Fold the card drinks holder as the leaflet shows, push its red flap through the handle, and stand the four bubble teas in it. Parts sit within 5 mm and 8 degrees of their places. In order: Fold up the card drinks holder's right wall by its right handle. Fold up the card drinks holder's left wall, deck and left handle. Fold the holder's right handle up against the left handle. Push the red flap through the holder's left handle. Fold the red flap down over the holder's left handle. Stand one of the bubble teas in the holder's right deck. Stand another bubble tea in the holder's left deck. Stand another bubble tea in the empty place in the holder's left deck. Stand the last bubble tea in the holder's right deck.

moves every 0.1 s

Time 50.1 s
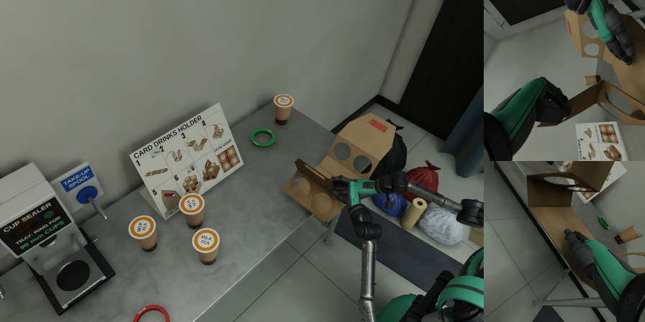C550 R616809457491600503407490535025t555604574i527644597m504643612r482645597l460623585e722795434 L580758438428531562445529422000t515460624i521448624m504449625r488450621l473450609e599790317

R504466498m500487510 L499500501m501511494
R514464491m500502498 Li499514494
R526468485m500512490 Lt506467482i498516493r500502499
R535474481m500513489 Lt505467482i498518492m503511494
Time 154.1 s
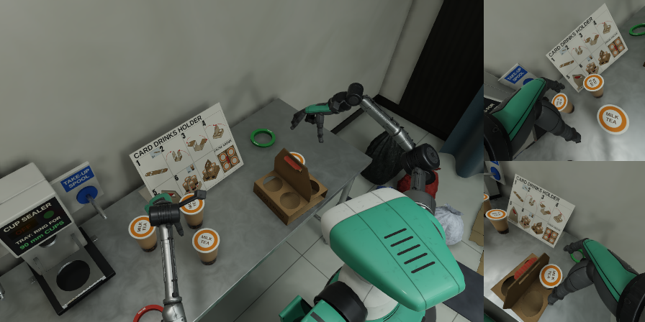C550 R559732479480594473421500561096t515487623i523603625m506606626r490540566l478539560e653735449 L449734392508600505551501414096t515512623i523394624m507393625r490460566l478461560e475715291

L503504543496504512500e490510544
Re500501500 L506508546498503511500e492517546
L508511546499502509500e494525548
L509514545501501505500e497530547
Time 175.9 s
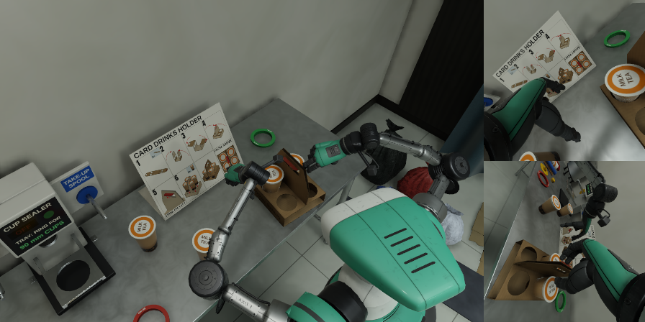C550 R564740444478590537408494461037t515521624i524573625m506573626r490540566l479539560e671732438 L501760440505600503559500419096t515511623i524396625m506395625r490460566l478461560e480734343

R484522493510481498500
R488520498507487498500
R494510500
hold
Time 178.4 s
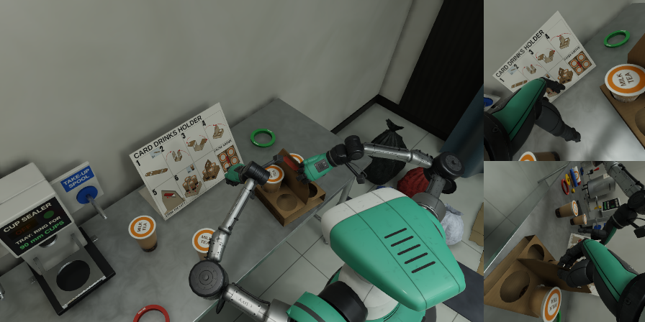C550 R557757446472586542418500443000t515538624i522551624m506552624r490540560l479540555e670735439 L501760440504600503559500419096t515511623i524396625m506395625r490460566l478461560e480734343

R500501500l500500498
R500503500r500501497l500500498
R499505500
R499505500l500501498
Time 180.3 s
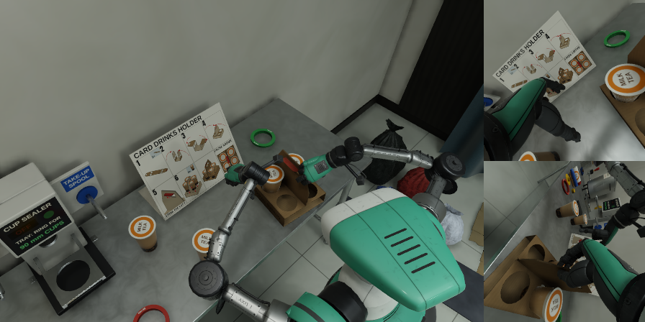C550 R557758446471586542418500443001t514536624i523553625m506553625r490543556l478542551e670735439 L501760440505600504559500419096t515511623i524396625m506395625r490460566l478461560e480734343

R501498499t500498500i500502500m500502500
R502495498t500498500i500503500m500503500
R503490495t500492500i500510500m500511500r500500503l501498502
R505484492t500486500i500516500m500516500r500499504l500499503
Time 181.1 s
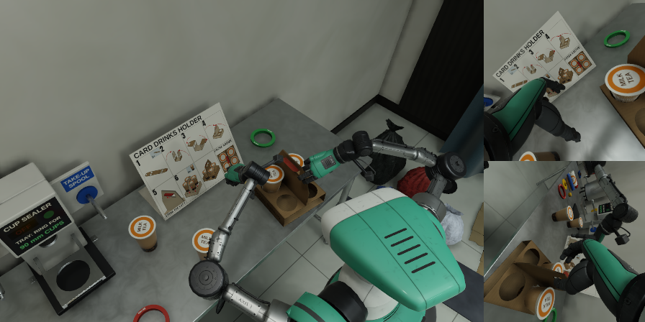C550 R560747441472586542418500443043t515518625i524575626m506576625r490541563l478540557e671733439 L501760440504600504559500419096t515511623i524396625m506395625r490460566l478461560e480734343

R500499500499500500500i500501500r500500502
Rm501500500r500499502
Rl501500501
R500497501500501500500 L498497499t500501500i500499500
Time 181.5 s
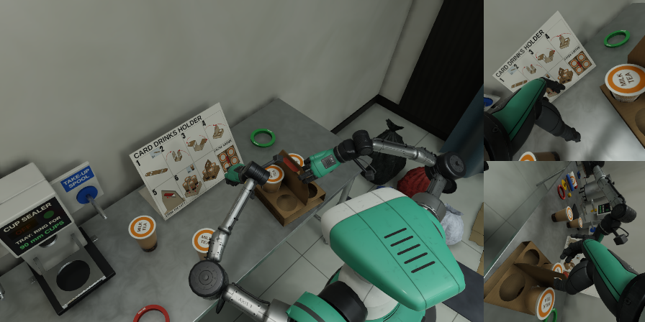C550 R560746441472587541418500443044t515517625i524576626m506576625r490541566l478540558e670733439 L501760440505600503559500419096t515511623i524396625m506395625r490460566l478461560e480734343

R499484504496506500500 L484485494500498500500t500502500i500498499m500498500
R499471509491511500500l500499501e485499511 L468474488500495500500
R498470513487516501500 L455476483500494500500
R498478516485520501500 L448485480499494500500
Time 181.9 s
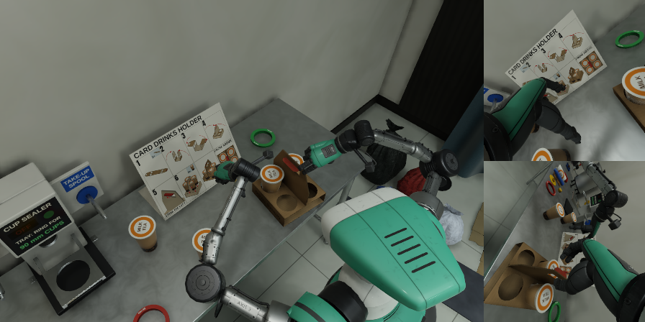C550 R560737444477591535411494456044t515517625i524576626m507576625r490540566l479539559e666733442 L490752436504600504564500423096t515513623i524398625m506394625r490460566l478461560e477731338

R498485519484521500500 L445493480499495500500
R498488523483521500500 L445496480500496500500
R498492527483522501500 L445499480500496501500e492500476
R499495531484522501500 L445500479500496501500e493499477
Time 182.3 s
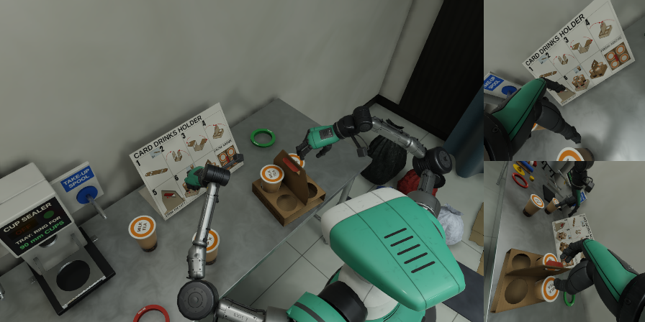C550 R560732453484597517402486488044t515517625i524576626m507576625r490540566l478539559e661734445 L466751427504600503568500427096t515512623i524398626m506394625r490460566l478461560e473731328

R500497533484522500500 L445501479500496500500e495500481
R499499535484521500500 L445502480500496500500e497502484
R499500533484521501500 L445503480500496500500e498502487
R500501531484522501500 L446506480500496500500e498502490
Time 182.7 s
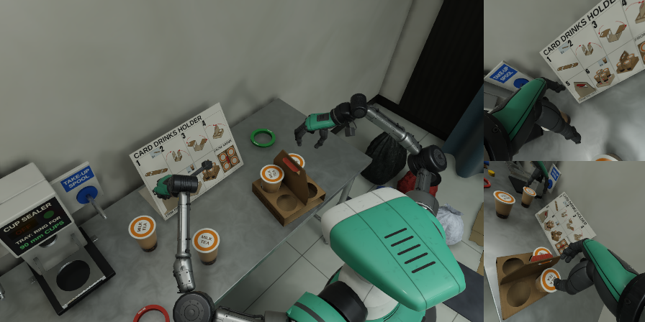C550 R559732466486599497403487522044t515517625i524576626m507576625r490540566l478539559e658734447 L443752419504600503572499431096t515512623i524398626m506394625r490460566l478461560e472732322

R500501527484522500500 L446508480500495501500
R500500524484521500500 L447510480500495501500
R500501522485520501500 L450518481501495501500
R500501520486519501500 L458525484501496501500
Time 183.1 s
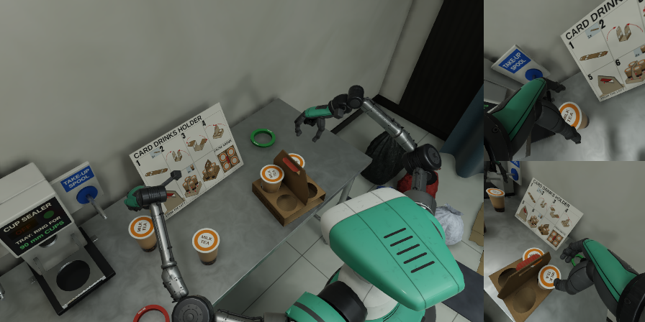C550 R559732476482596478415495552044t515517625i524576626m507576625r490540566l478539559e654735449 L421757411503600503577500436096t515512623i524398626m506394625r490460566l478461560e471733320

R501501513491512500500 L475519490
L491506497500499500500
hold
hold
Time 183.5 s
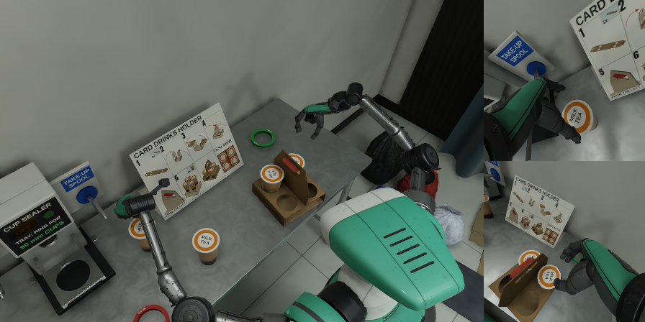C550 R559732479479594472421500561044t515517625i524576626m507576625r490540566l478539559e653735449 L414761409503600504578500438096t515512623i524398626m506394625r490460566l478461560e471735320

hold
hold
L502511495
L504522491
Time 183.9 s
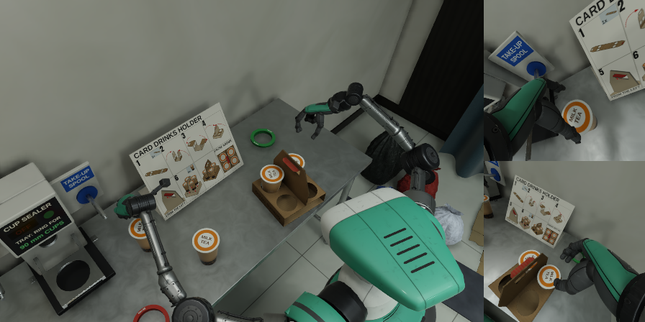C550 R559732479479594473421500561044t515517625i524576626m507576625r490540566l478539559e653735449 L415763408503600504578500438096t515512623i524398626m506394625r490460566l478461560e471736319

L503527493
L501526497e500508491
L500524500
L500520500
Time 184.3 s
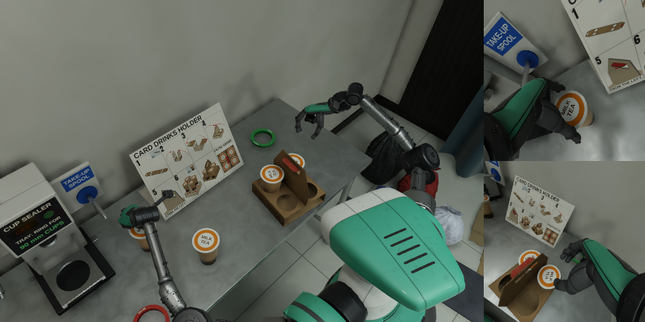C550 R559732479479594473421500561044t515517625i524576626m507576625r490540566l478539559e653735449 L415774406503600504578500438096t515512623i524398626m506394625r490460566l478461560e471740314

R500500500 L500513500
hold
Li500496499
Li500495498
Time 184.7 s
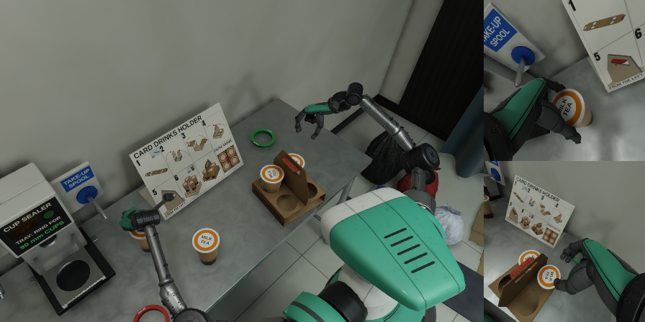C550 R559732479479594473421500561044t515517625i524576626m507576625r490540566l478539559e653735449 L415777406503600504578500438096t515512623i524397625m506394625r490460566l478461560e471741314

Lt500495501i500501500m500503500
L500501500t500490502i500509501m500508500
L500503499t500486501i500515501m500512500
Lt500497501i500508500m500512500
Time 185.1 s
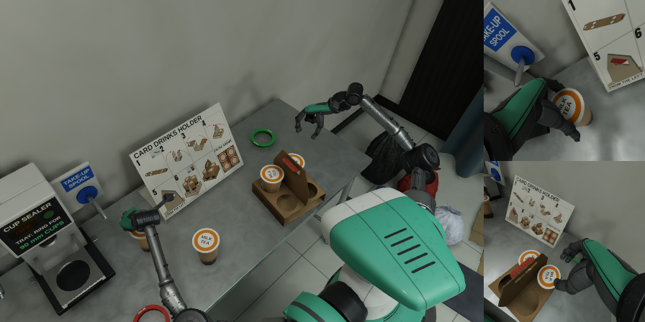C550 R559732479479594473421500561044t515517625i524576626m507576625r490540566l478539559e653735449 L415777406503600504578500438092t515509623i524402625m506401625r490460566l478461560e471741314

Lt500494503i500501501m500500501
Lt500483505i499506502m500501500r500500497l501499498
Lt501473504i499512502m500506500
Lt501475503i499518503m500511500r500500497l501500497
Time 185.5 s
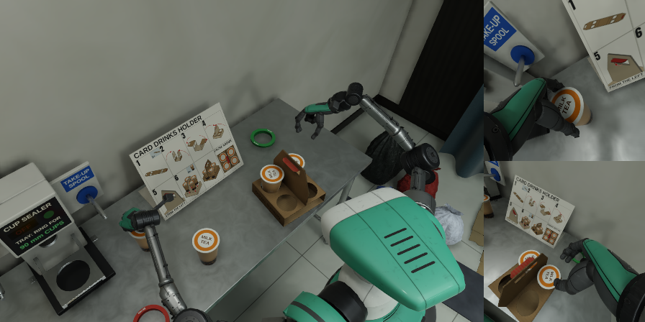C550 R559732479479594473421500561044t515517625i524576626m507576625r490540566l478539559e653735449 L415778406503600504578500438086t515502626i524400625m506403625r490460564l479461558e471741314

Lt501477501i499520502m500513499r500500497l501500497
Lr500500497
L500501500i498519502r500500497l500500498
Lm500511500r500500497l500500498
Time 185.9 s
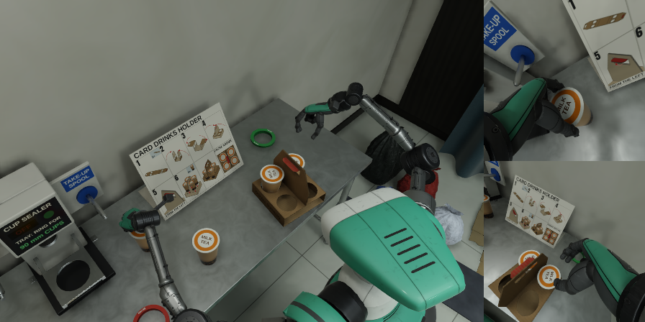C550 R559732479479594473421500561044t515517625i524576626m507576625r490540566l478539559e653735449 L415778406503600504578500438083t515502625i524402625m506406625r490460561l479461555e471741314

hold
Lm501509500r500499497l500499498
L500498500
L500496500
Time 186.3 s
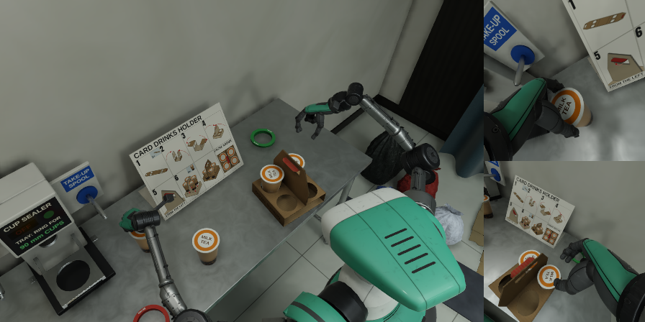C550 R559732479479594473421500561044t515517625i524576626m507576625r490540566l478539559e653735449 L415778406503600504578500438083t515503625i524403625m506406626r490459558l479460553e471741314

L500494501t502476502i499516502m500509500r500499498l500499499
L500492501
hold
Lr499498499l500499499
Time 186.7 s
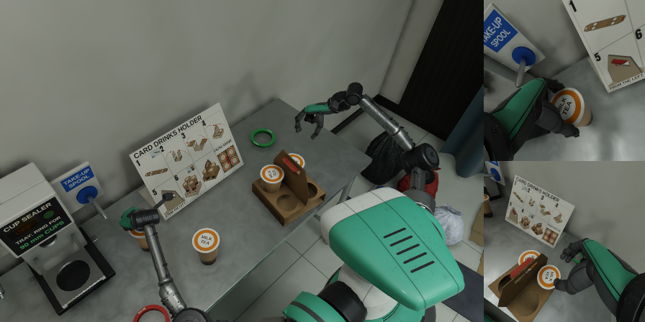C550 R559732479479594473421500561044t515517625i524576626m507576625r490540566l478539559e653735449 L415776406503600503578500438084t515503625i524403626m506406626r490458556l478459552e471741314

hold
L501496499
hold
hold
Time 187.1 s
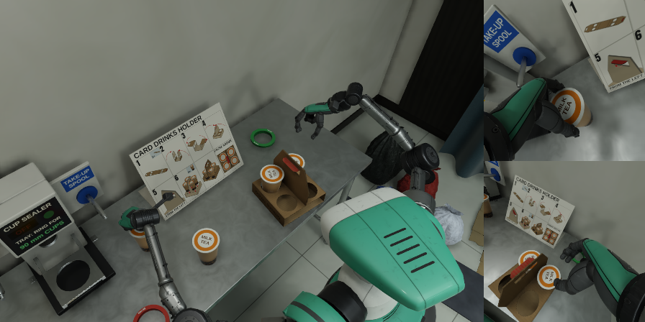C550 R559732479479594473421500561044t515517625i524576626m507576625r490540566l478539559e653735449 L415776406503600504578500438084t515503625i524403626m506406626r490457556l478458551e471741314

hold
L500498500
L500495500
L501490500
L501484500
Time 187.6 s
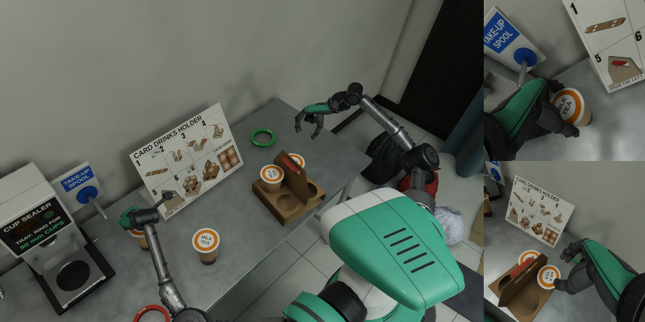C550 R559732479479594473421500561044t515517625i524576626m507576625r490540566l478539559e653735449 L415775406503600504578500438084t515503625i524403626m506406626r490457556l478458551e471740314

L501478500
L509473502500499500500
L524469506500497500500
L538470510500495501500
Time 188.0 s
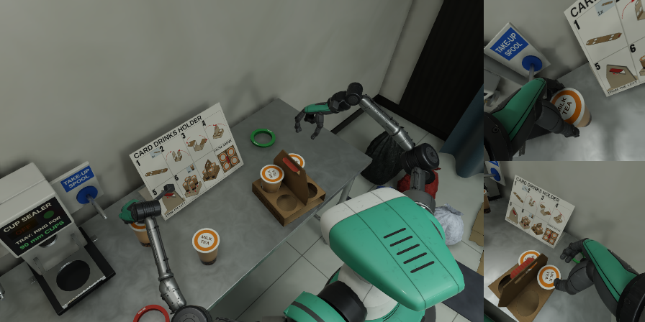C550 R559732479479594473421500561044t515517625i524576626m507576625r490540566l478539559e653735449 L419765407503600504579500439084t515503625i524403626m506406626r490457556l478458551e471737315

L547475512500494500500e500490501
L550482513499494500500t502477502i497517502e501491504
L551486514499494500500e501493510
L551488515500495500500e502495513
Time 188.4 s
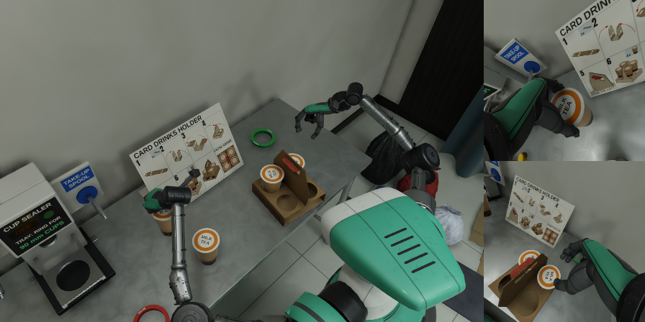C550 R559732479479594473421500561044t515517625i524576626m507576625r490540566l478539559e653735449 L439757413502600504585501447084t516503625i523403626m506406626r490457556l478458551e471734317

L552490515500496499500e502495516
Re502497499 L552489514500496499500e503494517
L552492514499496499500e505495522
L551490515499497500500e507493525
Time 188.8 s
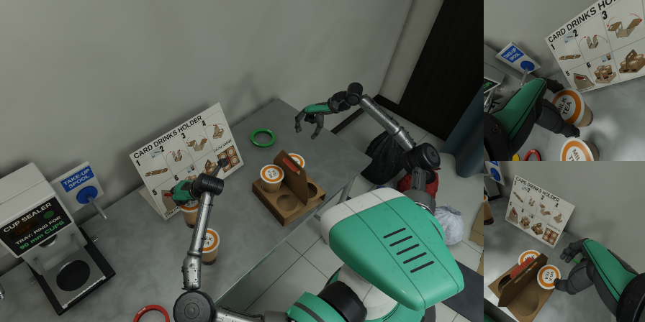C550 R559732479479594473421500561044t515517625i524576626m507576625r490540566l478539560e654734449 L461754419502600504588500452084t516504625i523403626m505407626r490457556l478458551e472732324

L552492515499497500500t500477501i499517501e508493527
L552493515500497500500e509494527
L552493515500497500500e512494530
L552492514500497500500e514491531
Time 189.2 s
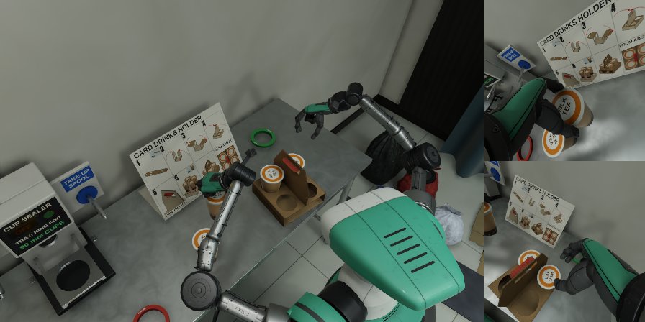C550 R559732480479594473421500561044t515517625i524576626m507576625r490540566l478539560e654734449 L482751425502600505590501456083t515503625i523404625m505407626r490457556l478458551e476729336

L552493514500497500500e516481529
L552495514499497500500e519470526
L552494514500496500500e524463526
L552495514500496499500e528462525
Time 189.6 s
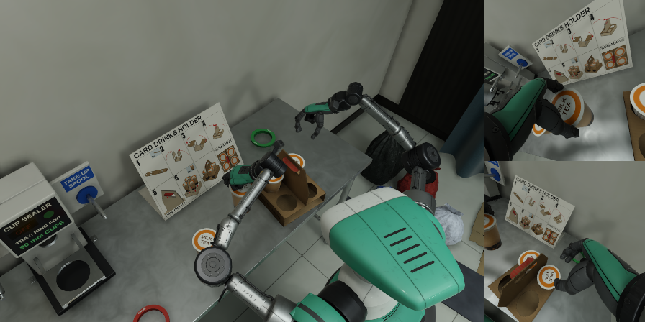C550 R559732479479594473421500561044t515517625i524576626m507576625r490540566l478539560e654734449 L504749431501600504592501461083t515503625i523404625m506407626r490457556l478458551e484719347

Re500502500 L552497514500495499500e532464525
L551498514500495500500t500477502e536468524
L552500514500494500500e541474526
L549506514500495500500e540482524
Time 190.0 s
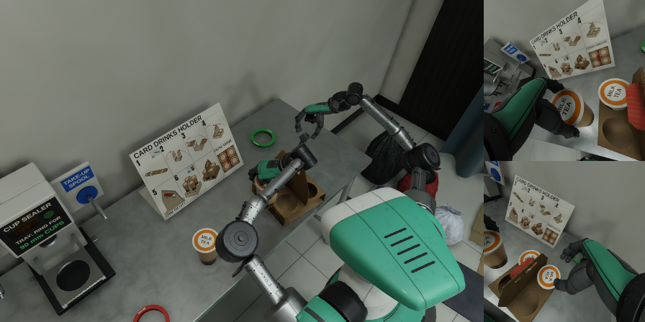C550 R559732479479594473421500561044t515517625i524576626m507576625r490540566l478539560e653734449 L526750437501600504595500468083t515504625i523404625m506407626r490457556l478458551e500706358

L545514513500496500500e536495524
L533515509
L517509503
L503500500
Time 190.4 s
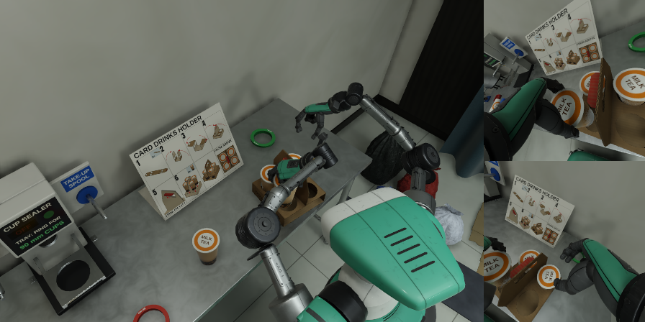C550 R559732480479594473421500561044t515517625i524576626m507576625r490540566l478539560e653734449 L540755441501600504596500471083t514504625i523404625m506407626r490457556l478458551e511705365

hold
hold
hold
L500505500
